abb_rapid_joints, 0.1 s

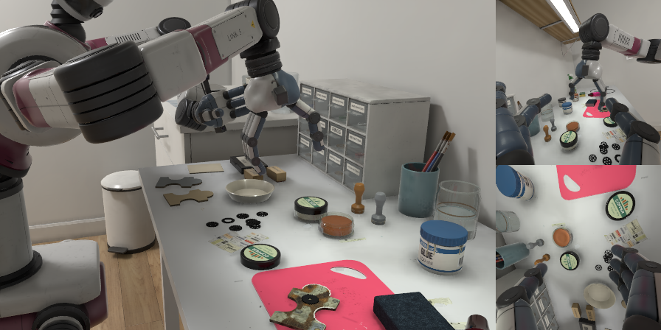R joints 148 74 86 118 -90 -96 -132, 608 -385 903, 26 -9 -96, -96 7 -26, 98, tips 0 -59 145, 23 58 147, 0 57 147, -23 57 147. L joints 140 12 56 115 -61 53 53, 574 -196 959, 23 -94 25, -93 -29 -23, 84, tips 0 52 145, 23 -102 129, 0 -50 147, -23 -102 129. Torso joints 30. Camera 297 -1119 1128, 29 91 -30, 95 -31 0
T_ROB_R: MoveAbsJ [147.6,73.6,85.8,117.6,-90.0,-95.7,-132.0], vmax, fine, tool0;
T_ROB_R: g_MoveTo 98.3;
T_ROB_R: Set_thumb [0.0,-58.6,145.3];
T_ROB_R: Set_index [23.0,57.8,146.5];
T_ROB_R: Set_middle [0.0,57.3,146.9];
T_ROB_R: Set_ring [-23.0,57.3,146.9];
T_ROB_L: MoveAbsJ [140.0,12.0,56.0,115.3,-61.0,53.0,53.2], vmax, fine, tool0;
T_ROB_L: g_MoveTo 83.9;
T_ROB_L: Set_thumb [0.0,51.8,144.7];
T_ROB_L: Set_index [23.0,-102.3,129.0];
T_ROB_L: Set_middle [0.0,-49.8,146.7];
T_ROB_L: Set_ring [-23.0,-102.3,129.0];
Set_torso [30.4];

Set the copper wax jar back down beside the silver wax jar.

T_ROB_R: MoveAbsJ [148.6,75.4,86.1,122.0,-91.3,-95.5,-129.6], vmax, fine, tool0;
T_ROB_R: g_MoveTo 99.1;
T_ROB_R: Set_thumb [0.0,-58.5,145.2];
T_ROB_R: Set_index [23.0,57.9,146.7];
T_ROB_R: Set_middle [0.0,56.9,146.9];
T_ROB_R: Set_ring [-23.0,56.9,146.9];
T_ROB_L: MoveAbsJ [140.0,11.9,56.0,115.4,-60.8,53.0,53.1], vmax, fine, tool0;
T_ROB_L: g_MoveTo 84.6;
T_ROB_L: Set_thumb [0.0,52.0,144.6];
T_ROB_L: Set_index [23.0,-101.9,129.4];
T_ROB_L: Set_middle [0.0,-50.2,146.7];
T_ROB_L: Set_ring [-23.0,-101.9,129.4];
